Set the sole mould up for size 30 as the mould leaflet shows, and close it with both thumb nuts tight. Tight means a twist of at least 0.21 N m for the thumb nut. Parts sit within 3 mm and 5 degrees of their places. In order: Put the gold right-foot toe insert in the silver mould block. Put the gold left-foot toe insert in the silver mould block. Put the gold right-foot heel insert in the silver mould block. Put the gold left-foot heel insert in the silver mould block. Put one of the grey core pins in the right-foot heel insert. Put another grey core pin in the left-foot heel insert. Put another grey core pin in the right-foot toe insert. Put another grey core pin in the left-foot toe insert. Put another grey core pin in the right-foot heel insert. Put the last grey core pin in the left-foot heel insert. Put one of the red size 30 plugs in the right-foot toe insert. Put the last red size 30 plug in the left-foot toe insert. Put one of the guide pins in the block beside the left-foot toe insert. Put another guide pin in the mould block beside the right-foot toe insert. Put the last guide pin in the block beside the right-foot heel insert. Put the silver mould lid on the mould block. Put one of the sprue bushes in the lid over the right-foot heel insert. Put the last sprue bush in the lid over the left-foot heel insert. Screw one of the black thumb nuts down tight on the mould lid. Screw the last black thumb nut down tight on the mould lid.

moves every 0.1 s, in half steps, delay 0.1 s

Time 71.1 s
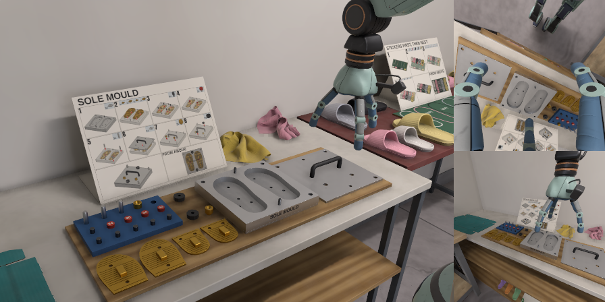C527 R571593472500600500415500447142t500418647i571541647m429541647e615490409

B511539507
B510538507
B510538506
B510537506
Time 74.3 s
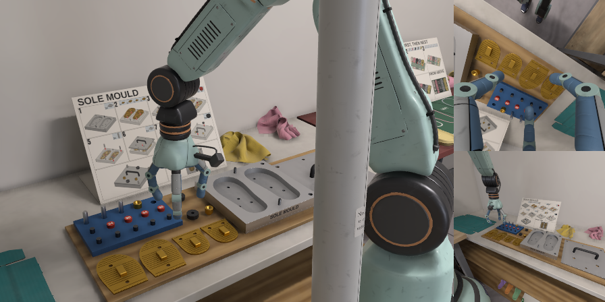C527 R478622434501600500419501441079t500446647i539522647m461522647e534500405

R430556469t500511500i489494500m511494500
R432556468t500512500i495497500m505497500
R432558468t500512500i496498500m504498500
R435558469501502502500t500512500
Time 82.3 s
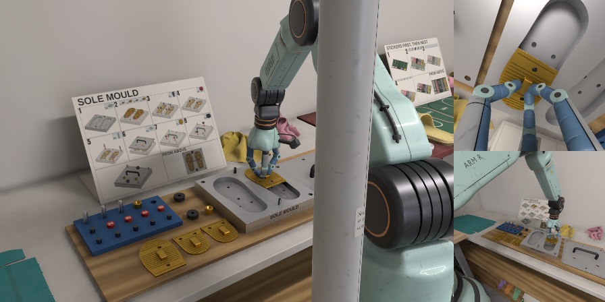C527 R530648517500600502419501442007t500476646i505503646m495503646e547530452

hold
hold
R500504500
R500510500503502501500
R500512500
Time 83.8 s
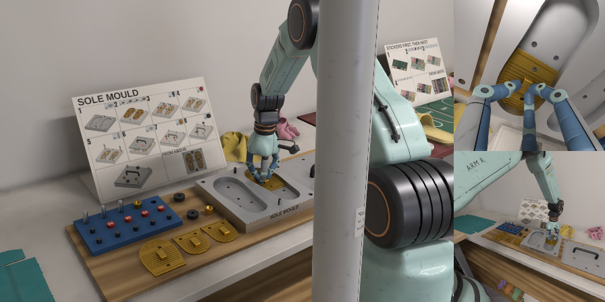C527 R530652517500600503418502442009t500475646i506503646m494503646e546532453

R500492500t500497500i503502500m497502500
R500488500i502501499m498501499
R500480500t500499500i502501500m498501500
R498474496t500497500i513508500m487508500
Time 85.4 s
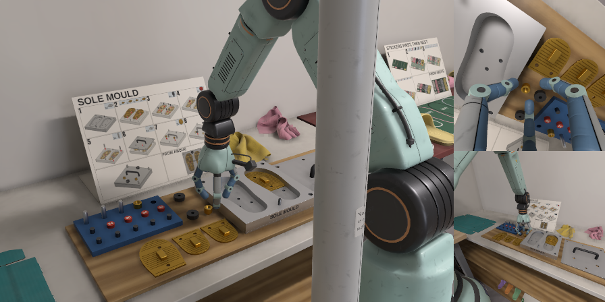C527 R497644474500600503418501442042t500471646i525514646m475514647e532515430

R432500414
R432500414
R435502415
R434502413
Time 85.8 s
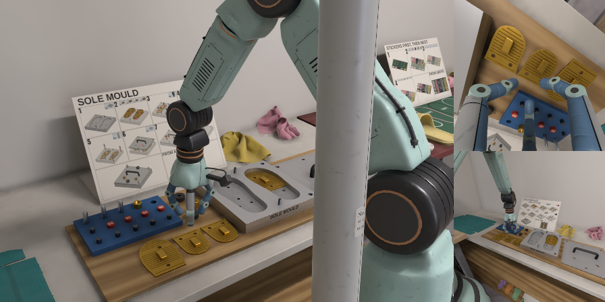C527 R482644455500600502419501442042t500471646i525514646m475514647e525513422

R435508415
R441512423
R457518445
R472522466
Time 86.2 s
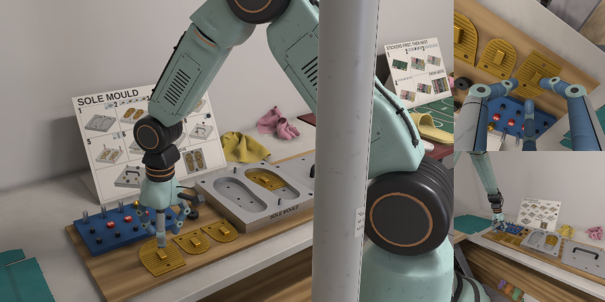C527 R469646437500600502419501442042t500471646i525514646m475514647e518514414

R487516486
hold
hold
R500498500498500501500
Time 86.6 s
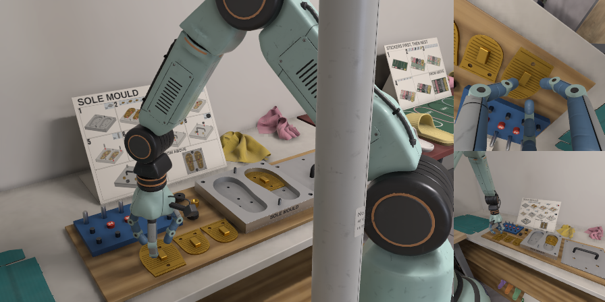C527 R467648434499600501419500442042t500471646i525514646m475514647e514516413

hold
R500500500
R501502502
R503516501
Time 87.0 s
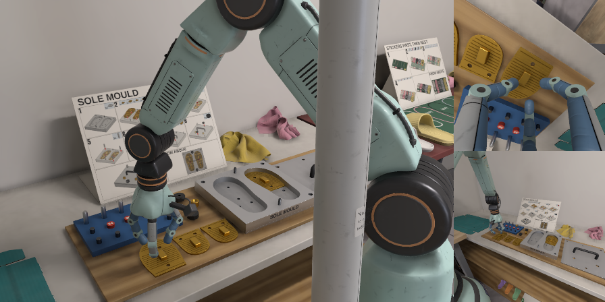C527 R467648434499600500419500442042t500471646i525514646m475514647e514516413

R503528501501500502500
R501528502
R500522500t500504500i496498500m504497500
R500514500
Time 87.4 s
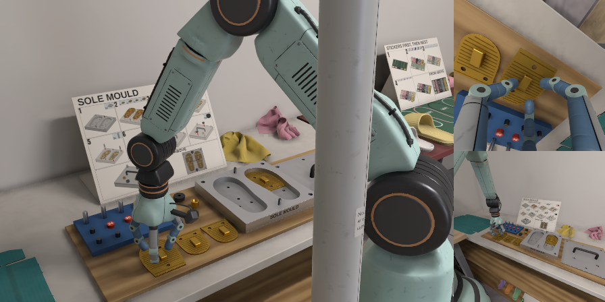C527 R467653435498600501419499442042t500471646i525514646m475514647e512519415

R500508500t500504500i496498500m505497500
R500504500t500504500i496498500m505498500
R500502500t500499500i496498500m505498500
Ri496498500m505498500
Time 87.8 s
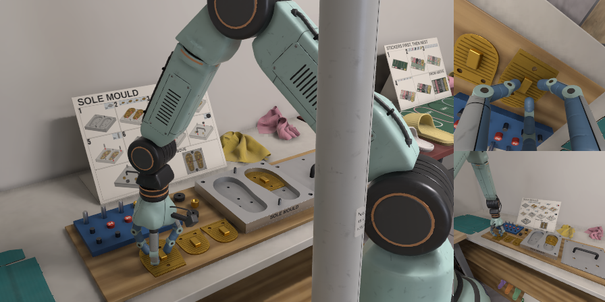C527 R467655435498600501419499442031t500475647i520512647m481511647e511520415

Ri496497500m505497500
Ri496497500m505497500
Ri496497500m505497500
Ri496498500m505497500
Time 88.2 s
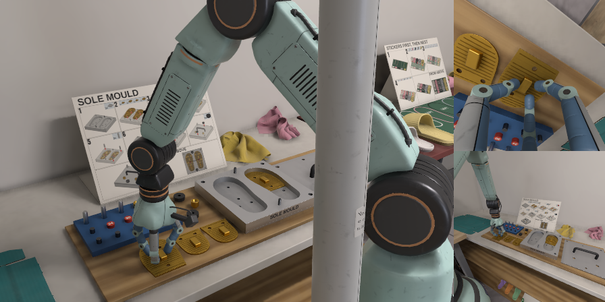C527 R467655435498600501419499442024t500473646i515509647m486508647e511520415

Ri495498500m505497500
R500502500i495498500m505497500
R500504500i495497500m505497499
R500504500i495497499m505497499
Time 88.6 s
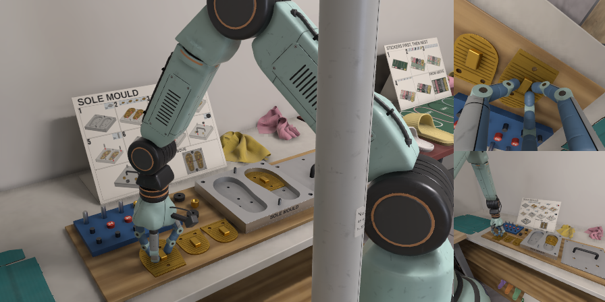C527 R467655435498600501419499442016t500473646i510506647m492505647e511520415

R500504500i496497500
Ri496497500m500499500
Rt500501500i499500499m501499499
Rt500509497i490494493m511494493
Rt500517493i481489485m521488485
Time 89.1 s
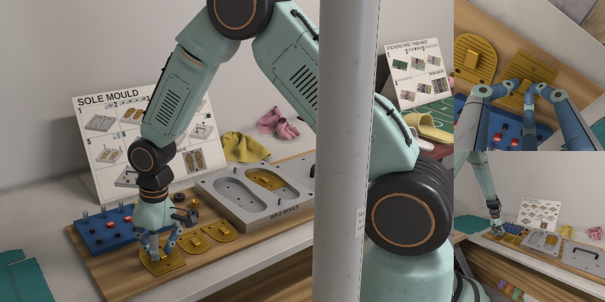C527 R467655434498600501419499442012t500473646i507504647m493503647e511520415

Rt500521490i475486480m526485479
Ri476487481
Rt500519491
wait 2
R500494500
R500486500
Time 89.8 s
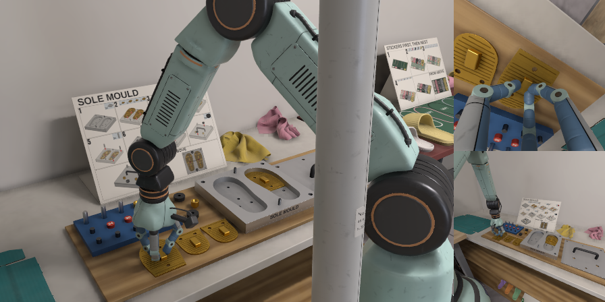C527 R467656435498600501419499442008t500476645i506502645m495502646e511520416

R502472506
R508462514
R522454536
R536454558
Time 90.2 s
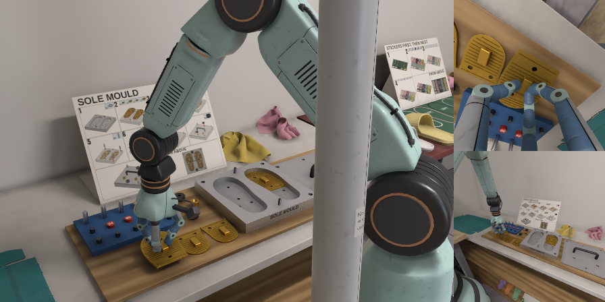C527 R468650437498600501419499442008t500476645i506502645m495502646e514517415

R545466574
R548482582
R550492585
R550494585
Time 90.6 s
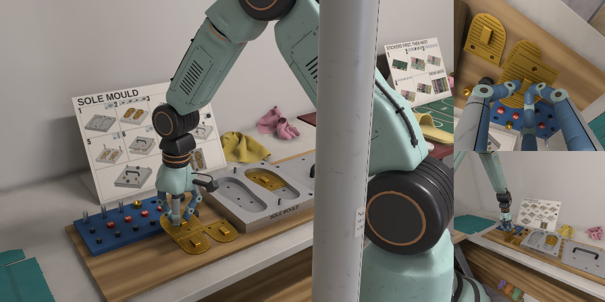C527 R478644453498600500419499442008t500476645i506502645m495502646e522514420

R552498584
R552498584
R552498584501500497500
R551498583
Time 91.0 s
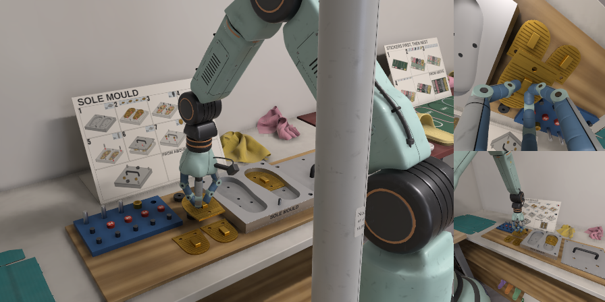C527 R489643472498600500419499442008t500476645i506502645m495502646e528516428

R552500584
R552500584
R548504582
R542506573
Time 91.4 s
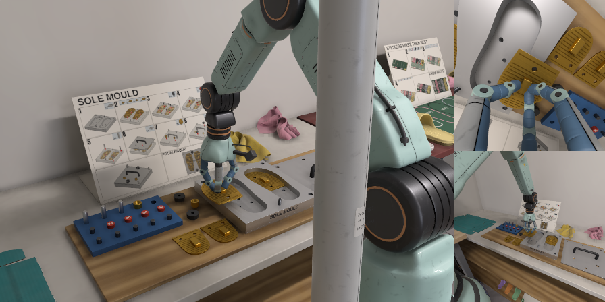C527 R500644490499600500419499442008t500476645i506502645m495502646e532520437

R532510554
R521512533
R509506516
hold
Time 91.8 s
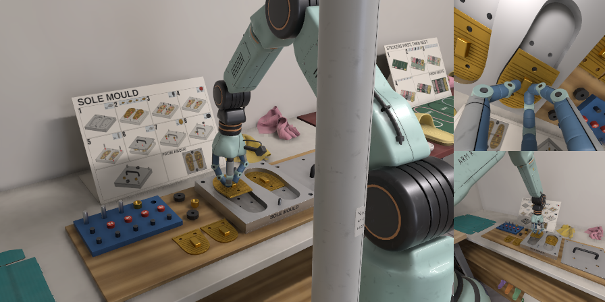C527 R506646500499600500419499442008t500476645i506502645m495502646e535525443

R500498500
hold
hold
R500502500503502501500
R502506499
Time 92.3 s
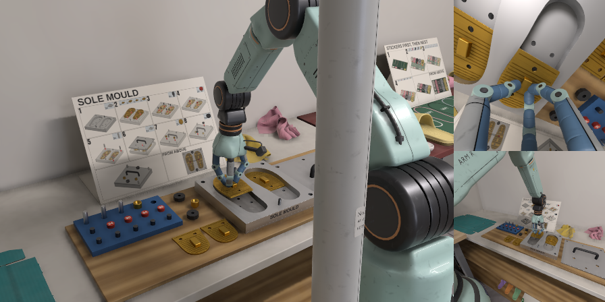C527 R506646501499600501419500442008t500476645i506502645m495502646e535525444

R502506499503502501500
R502506499
R500504500
hold
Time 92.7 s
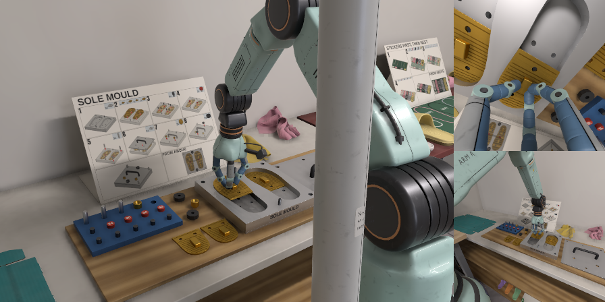C527 R506648501498600502418500443008t500476645i506502645m495502646e535525444

hold
hold
R499504498
R499510498501500502500
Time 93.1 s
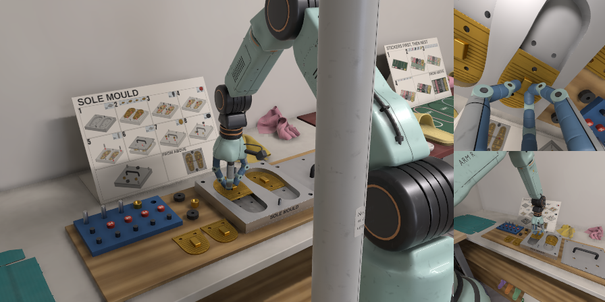C527 R506648501498600502418500443008t500476645i506502645m495502646e535526444

R502512499
R502510499
R500508500
R500504500
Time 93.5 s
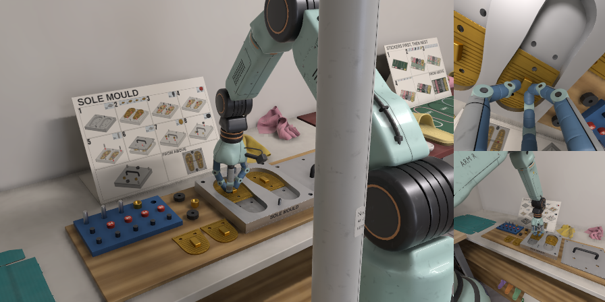C527 R506651501497600503418499443008t500476645i506502645m495502646e535527445

R500502500
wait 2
Rt500515494i482490487m519489486
Rt500505498i493496496m507496496
R500496500t500499500i501500500m499500500
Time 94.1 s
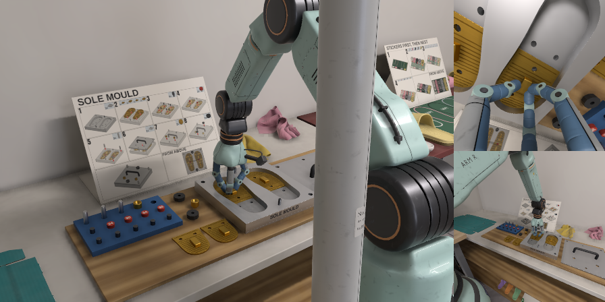C527 R506652501497600503418499443008t500476645i506502645m495502646e535527445

R500496500t500497500i503502500m497501500
R500492500
R500488500m499501499
R500480500
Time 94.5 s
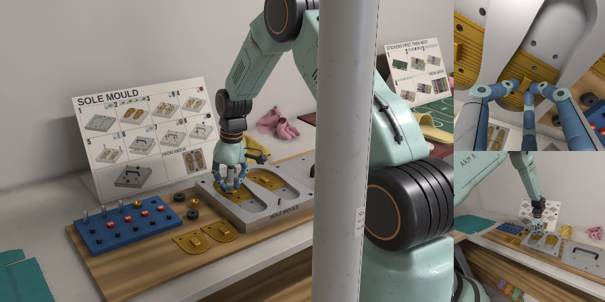C527 R506651501497600503418499443014t500473646i509504645m493503646e535527445

R498474496t500496501i513508501m485509501
R492474482t500494501i516510501m483510501
R486478462t500498501m485509501
R476484439t500502500m492505500
